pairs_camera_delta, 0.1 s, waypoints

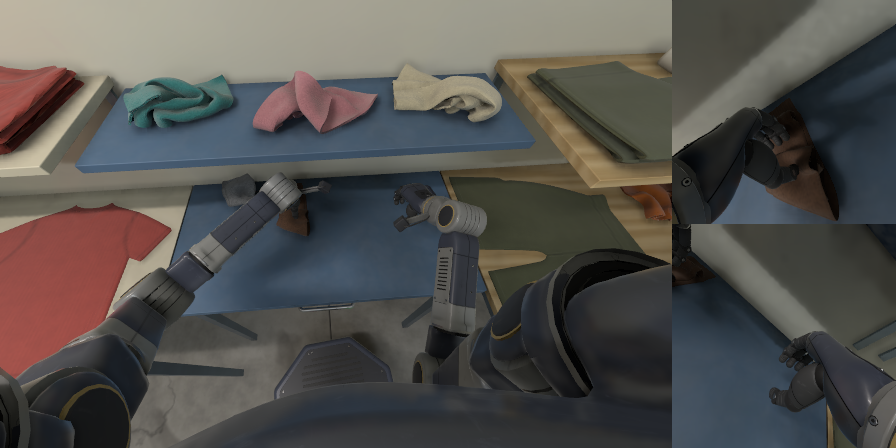R 189 -39 708, -5 34 94, -23 -92 32, 42, tips 15 18 124, 21 75 125, 4 75 125, -13 76 122, -28 77 109. L -129 -50 770, 0 54 84, 23 82 -53, 38, tips 15 -17 124, 21 -71 125, 4 -71 125, -13 -71 122, -28 -73 109. Base. Head -10 58. Camera 1464, 0 -53 -85

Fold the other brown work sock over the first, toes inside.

R: position x=-1 y=+0 z=-1 grip=+1 thumb thumb_x=+0 thumb_y=+0 thumb_z=+0 middle middle_x=+0 middle_y=+1 middle_z=+0 ring ring_x=+0 ring_y=+0 ring_z=+0 little little_x=+0 little_y=+0 little_z=+0 | L: position x=-1 y=-3 z=+1 rotation rx=+1.3 ry=-0.4 rz=+0.3 grip=-1 thumb thumb_x=+0 thumb_y=+0 thumb_z=+0 index index_x=+0 index_y=+0 index_z=+0 middle middle_x=+0 middle_y=+0 middle_z=+0 ring ring_x=+0 ring_y=+0 ring_z=+0 little little_x=+1 little_y=+0 little_z=+0 | base forward=+0 left=+0 turn_left=+0.0
